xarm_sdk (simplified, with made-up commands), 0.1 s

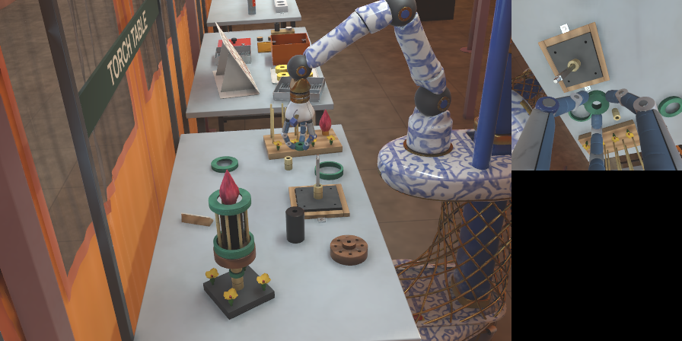R 494 79 197, 1 -1 -100, 68 -73 1, 32, tips 0 -22 146, 20 12 146, -23 13 146. Base. Camera 618 1648 985, 1 -87 -49, -100 2 -6
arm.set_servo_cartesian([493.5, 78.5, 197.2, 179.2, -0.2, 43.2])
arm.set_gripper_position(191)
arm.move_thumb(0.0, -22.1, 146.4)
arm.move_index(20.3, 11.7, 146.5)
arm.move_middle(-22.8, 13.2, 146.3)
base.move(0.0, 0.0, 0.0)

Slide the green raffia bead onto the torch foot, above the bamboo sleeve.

arm.set_servo_cartesian([460.0, 107.6, 212.0, 179.6, 0.2, 43.2])
arm.set_gripper_position(101)
arm.move_thumb(0.0, -11.1, 142.2)
arm.move_index(7.3, 3.6, 140.0)
arm.move_middle(-9.1, 5.8, 140.3)
